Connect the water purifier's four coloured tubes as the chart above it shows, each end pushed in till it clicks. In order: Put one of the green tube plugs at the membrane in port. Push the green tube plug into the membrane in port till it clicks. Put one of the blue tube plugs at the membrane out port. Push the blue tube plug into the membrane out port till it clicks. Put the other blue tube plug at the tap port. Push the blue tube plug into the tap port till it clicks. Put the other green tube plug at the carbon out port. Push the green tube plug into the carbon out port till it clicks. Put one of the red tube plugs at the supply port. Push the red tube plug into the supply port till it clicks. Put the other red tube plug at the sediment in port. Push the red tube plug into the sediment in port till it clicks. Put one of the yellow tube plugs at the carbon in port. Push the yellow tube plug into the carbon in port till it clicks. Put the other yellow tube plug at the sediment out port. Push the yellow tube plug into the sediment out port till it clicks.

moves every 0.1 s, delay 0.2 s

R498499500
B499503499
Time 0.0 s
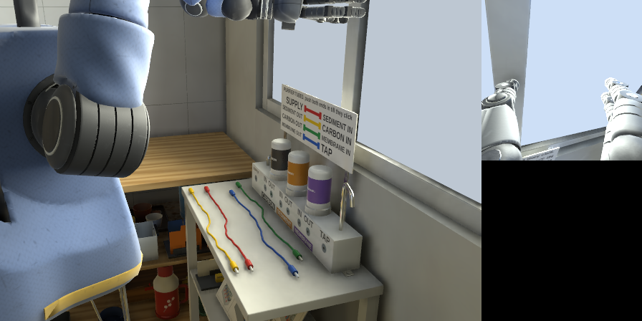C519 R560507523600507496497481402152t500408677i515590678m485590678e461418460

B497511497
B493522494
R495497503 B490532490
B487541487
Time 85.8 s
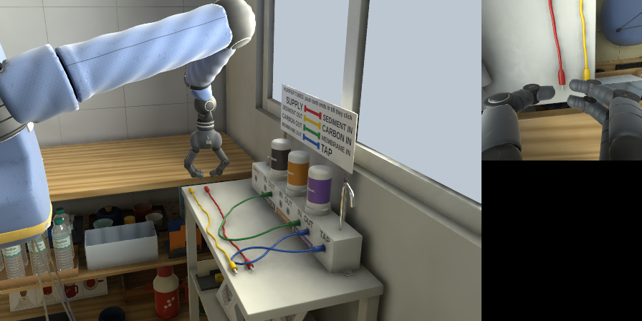C519 R467648620500600500401500487021t500477658i515521660m485521660e490512525

R499512496500491500500
R499515495500489500500
R499516495500490499500
R499515497
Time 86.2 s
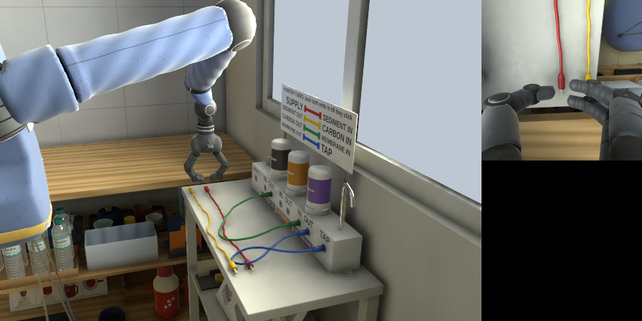C519 R467653618500600500403500475021t500477658i515521660m485521660e490514525

R499512499500498500500e500507503
R499510499
R499508500
R499506500
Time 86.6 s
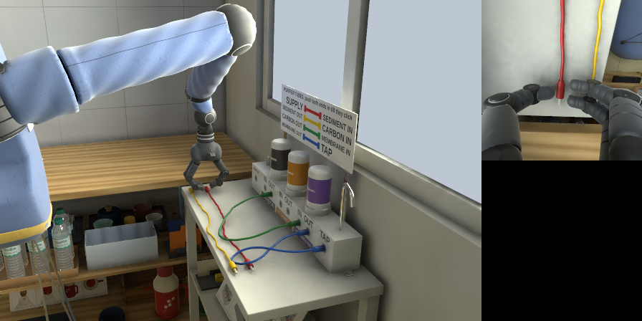C519 R467659617500600500405500470021t500477658i515521660m485521660e490516526

R499503500
hold
hold
R499499501
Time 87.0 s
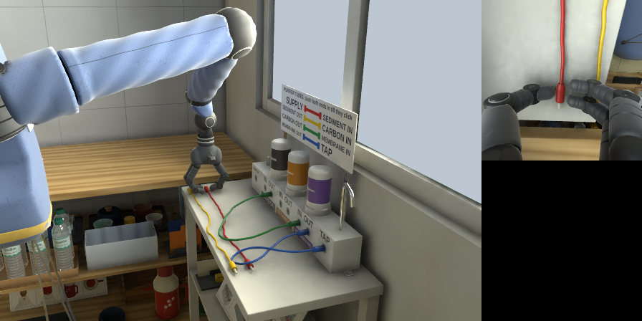C519 R467661617500600500405500470021t500477658i515521660m485520660e490518526

hold
Rt500507500i500495500m500495500
R499498500
Ri500495500m500495500
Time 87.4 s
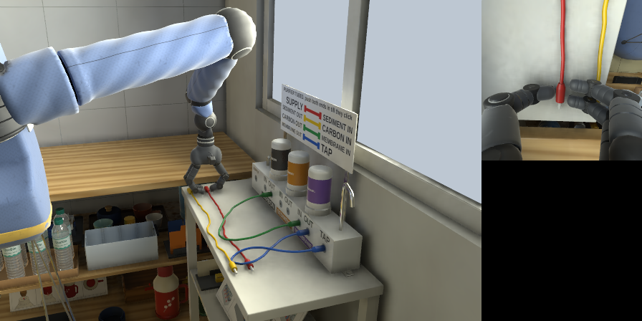C519 R467662617500600500405500470021t500478658i515521660m485520660e490519526

R499498500t500503500i500495500m500495500
Rt500498500i500495500m500501500
Rt500501498i500499499m500498499
Rt500506496i500497497m500495497
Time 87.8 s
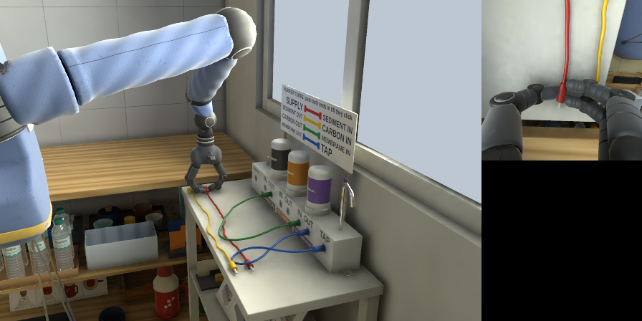C519 R467661617500600500405500470010t500483659i515516660m485515661e490518526

Rt500511494i500494496m500491496
Rt500510494i500493496m500491496
Rt500510494i500491496m500491495
R499496500500501500500
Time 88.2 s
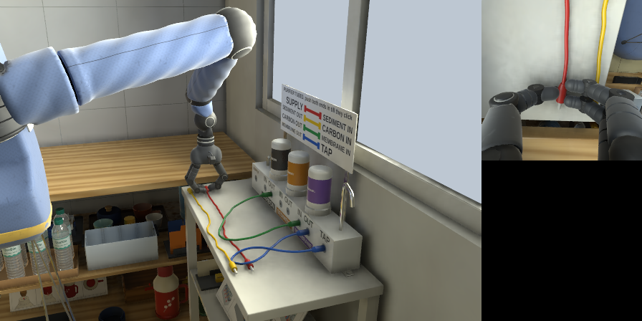C519 R467661617500600500405500470008t500485658i515514659m485514660e490518526

R499491500500502500500m500491496
R499484500500504500500t500510494m500490496
R499478501500506500500i500491496
R499471502500508500500
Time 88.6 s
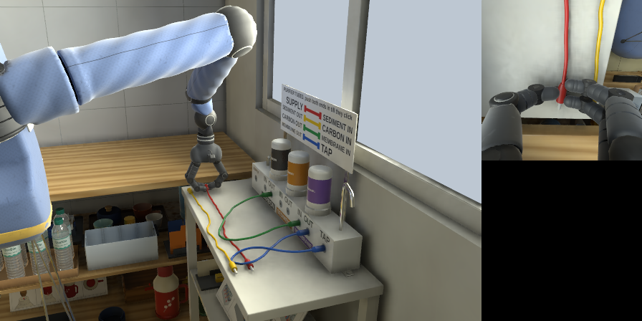C519 R467659617500600500404500472007t500485658i515514659m485514659e491517525

R500465505499509500500
R502460510499511500500e493480501
R503457518500513500500
R505456525500514500500
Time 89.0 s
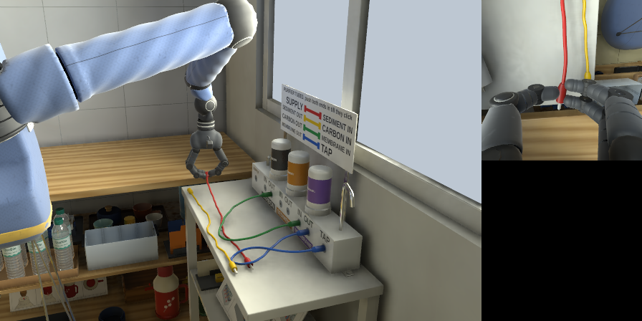C519 R468645618500600500401500485007t500485658i515514660m485514660e491512523

R507460530499514500500
R512470526499515499500
R517483513499518499500
R517498496500520500500e506507495
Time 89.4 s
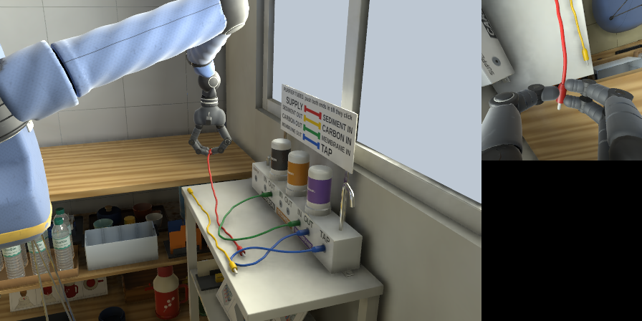C519 R471628629500600500400500506007t500485658i515514660m485514660e486504526

R514510484500522500500
R511516478500523500500
R509517477500523499500
R508518477500523499500
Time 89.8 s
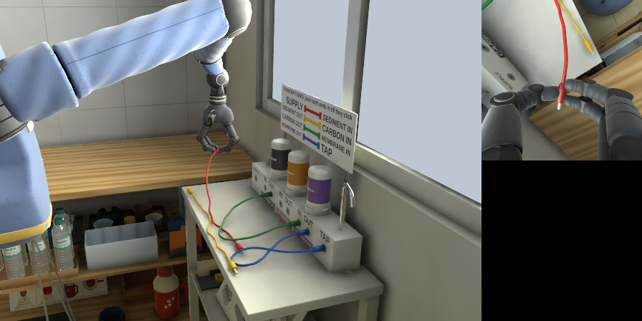C519 R478629627499600500407500537007t500485658i515514660m485514660e487506525

R509519477500524500500
R510520479500524500500
R511520481500523500500e513520485
R513520486499522500500e510519489
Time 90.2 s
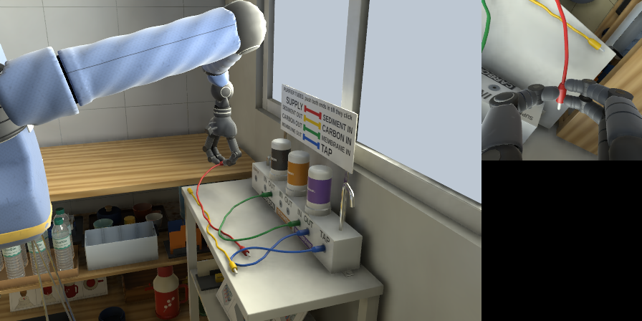C519 R483638615500600500430500571007t500485658i515514660m485514660e497517513

R515520493499522500500e507522495
R515519499500519500500e505522498
R516514504500514500500e502515501
R516508505500509499500e500511504
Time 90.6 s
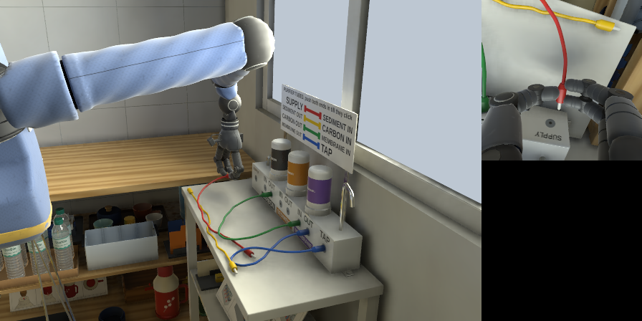C519 R489647611499600500454500589007t500485658i515514660m485514660e500523510

R514503506500504499500e499508505
R510500504e499505504
Re499503503
hold
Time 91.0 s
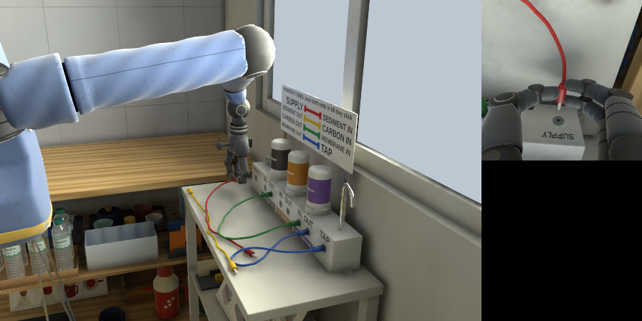C519 R496650613499600500464500593007t500485658i515514660m485514660e501528511

hold
hold
R505500504500499500500
R511501506500497500500
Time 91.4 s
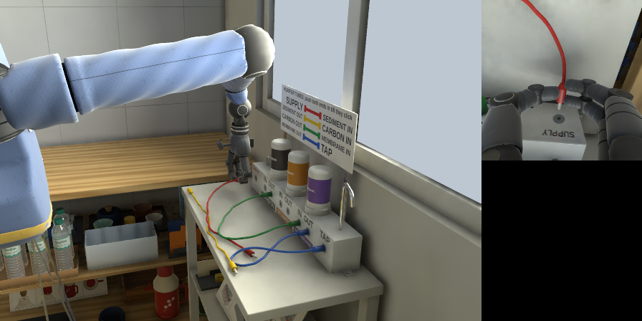C519 R497650613500600500464500593007t500485658i515514660m485514660e501528511

R511501506
R509499504
R508498503
R506498502
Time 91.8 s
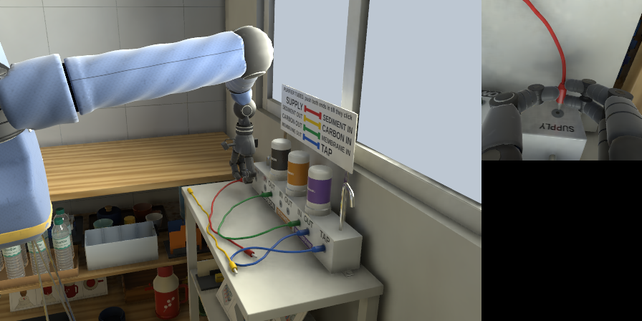C519 R501651616499600500461500592007t500485658i515514660m485514660e500528513

R503499502
hold
Rt500511494i500491495m500490495
hold
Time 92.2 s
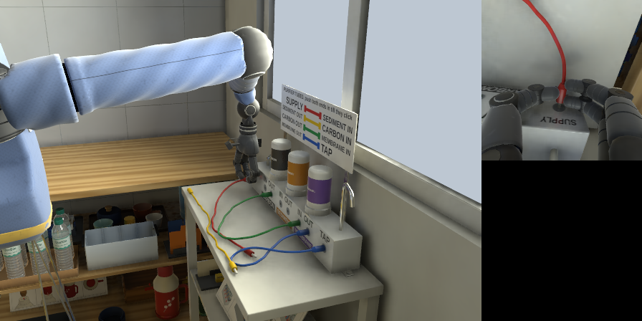C519 R504651616499600500461500592007t500484658i515514660m485514660e500529513

Rt500513492i500489494m500488494
R502498501t500515491i500487493m500487493
R505498502t500516491
R505498502m500486493
R503499502t500516490
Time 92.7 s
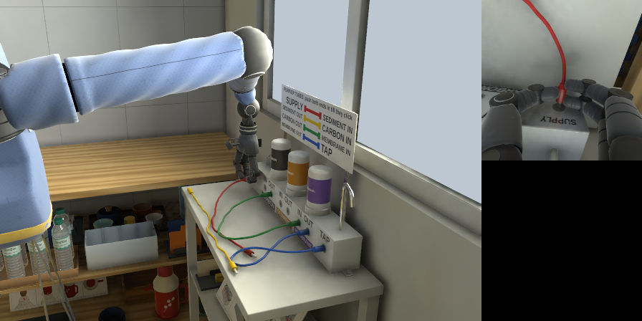C519 R504651616500600500462500592007t500485658i515514660m485514660e500529514

hold
hold
hold
Rt500511493i500491495m500491495
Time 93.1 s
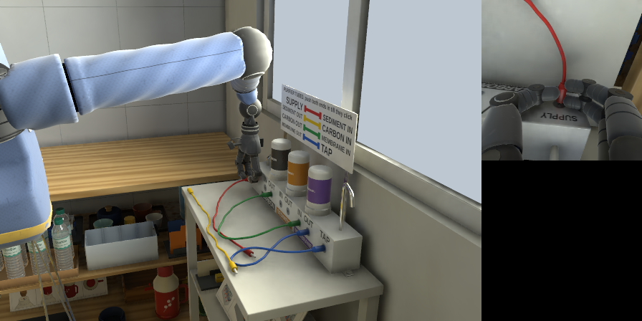C519 R505651617500600500462500592006t500485658i515514660m485514660e499529514

Rt500502497i500499498m500499498
Rt500496500i500504500m500505500
Rt500495500i500505500m500505500
Rt500495501i500505501m500505501
hold
Ri500501500m500501500
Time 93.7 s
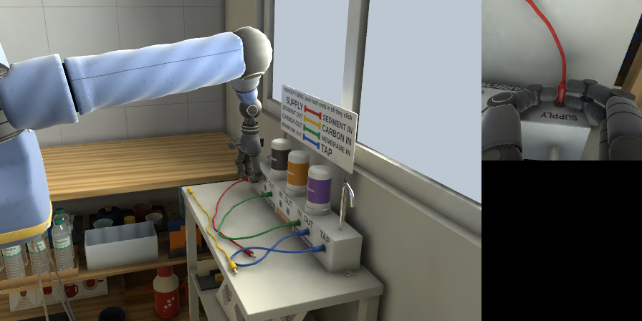C519 R506651617500600500462500592013t500482658i515517660m485517660e499529514

R498498500t500501500
R495499499t500501500
R493499498
R492499498
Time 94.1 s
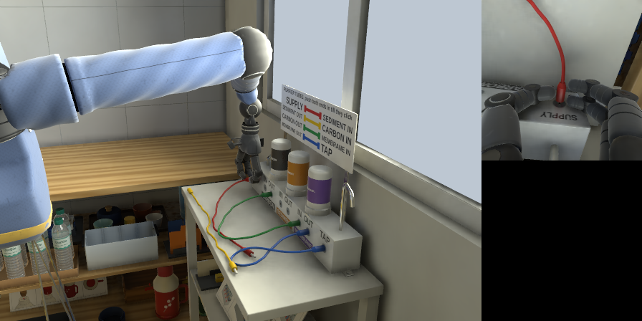C519 R505651617500600500462500592018t500479658i515519660m485519660e499529514

R492499498
R494499498
hold
hold
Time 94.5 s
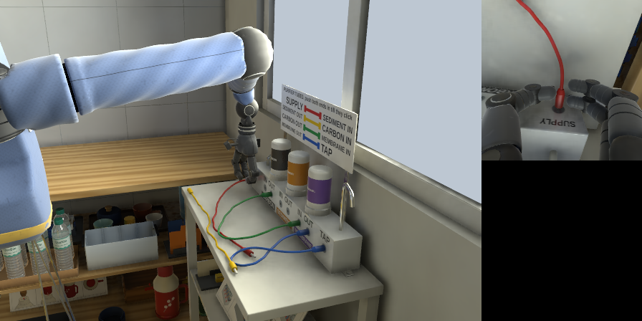C519 R502651616500600500462500592017t500480658i515519660m485519660e500529513

hold
Rt500505500i500495500m500495500
R499499501
Ri500495500m500495500
Rt500498500i500495500m500495500
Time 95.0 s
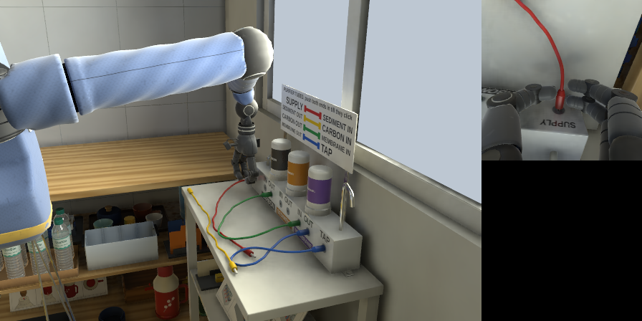C519 R502651616500600500462500592013t500482659i515517660m485517660e500529513

Ri500495500m500500501
Ri500495500m500501500
Ri500495500
Rt500504498i500498498m500496498
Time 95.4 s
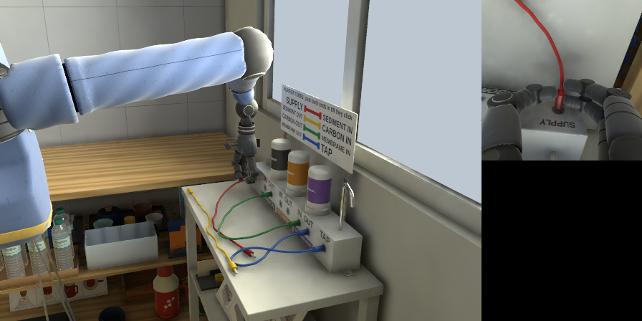C519 R502651616500600500461500592009t500481659i515511660m485514661e500529513

Rt500511495i500494496m500490496
Rt500516491i500490493m500486493
Rt500513493i500492495m500489495
Rt500509495i500494497m500491496
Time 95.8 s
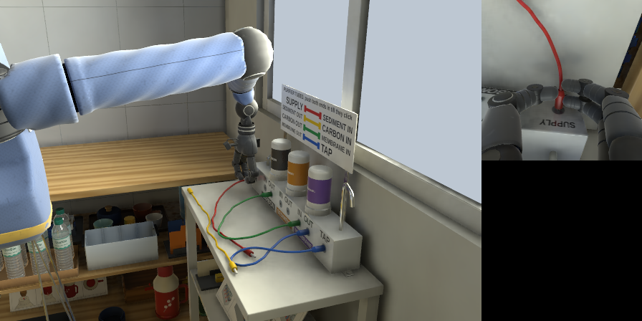C519 R502651616500600500462500592005t500483658i515508659m485513660e500529513

Rt500508496i500495498m500492497
Ri500496498
hold
Ri500495497
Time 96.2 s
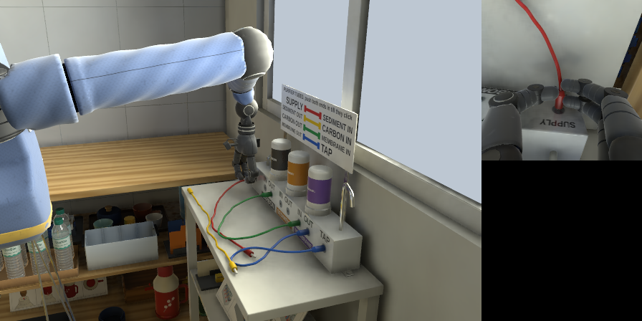C519 R502651616500600500462500592004t500484658i515508659m485513660e500529513

R501499500
R503499501
R505499502t500509495i500494497m500491496e498500504
R506499503t500511494i500493496m500490495
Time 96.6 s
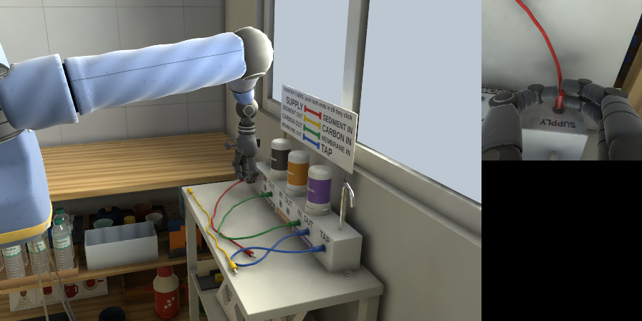C519 R503651616500600500461500592004t500484658i515508659m485513660e500529513

R507498503t500512493i500492495m500489495
R508499503t500514492i500491494m500487494
Rt500515491i500490494m500486493
R505499502t500517490i500489493m500485492
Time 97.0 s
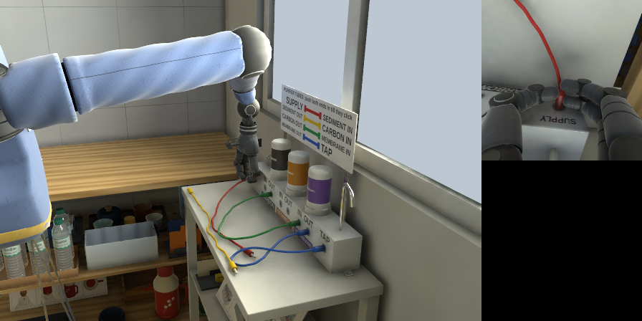C519 R504651617500600500461500592003t500484658i515507659m485513660e499529514

R503499502
R500499501
R498499500m500484492
R496499499
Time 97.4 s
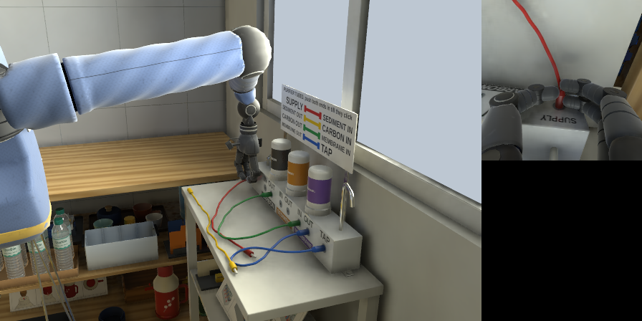C519 R504651616500600500462500592003t500484659i515506659m485513660e499529514

R496499499
hold
hold
R497498500t500515491i500491495m500486493
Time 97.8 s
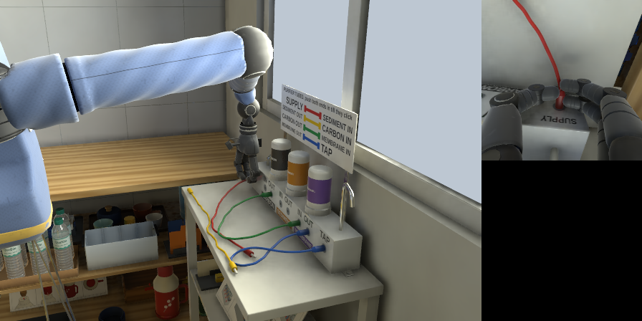C519 R504651616500600500462500592002t500485659i515506659m485513660e500528513

R498498501t500506495i500500498m500494496
R498497501t500497499i500511501m500504499
R497495500t500494500i500514501m500508500
R494488499502503499500t500493500i500513501m500508500
R491480496503507498500i500507501
R488472485505511497500t500498500i500502500m500502500e510485472
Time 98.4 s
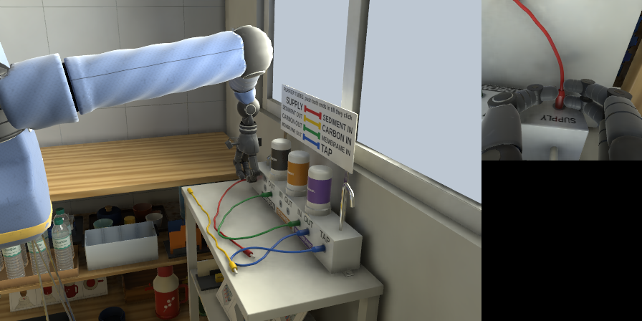C519 R503650616500600500462500592011t500482658i515515659m485516659e500528513

R486468474506513497500e514483459
R490474460507515496500t500501500
R494485451507516496500
R498492447507516497500
